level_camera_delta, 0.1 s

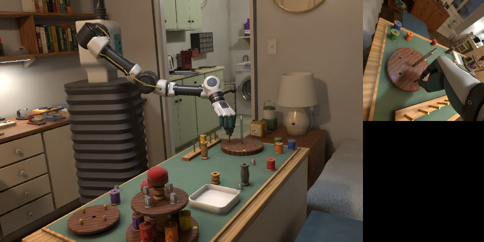R 177 400 1376, -1 100 -2, 43 -1 -90, 0, tips 15 37 124, 16 54 126, 6 44 70, -10 41 63, -21 40 56. Base. Camera 479, -2 24 97, 100 7 0

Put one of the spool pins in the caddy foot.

R500503501500500500500t500503499i500496499m500500500r500500500l500500500
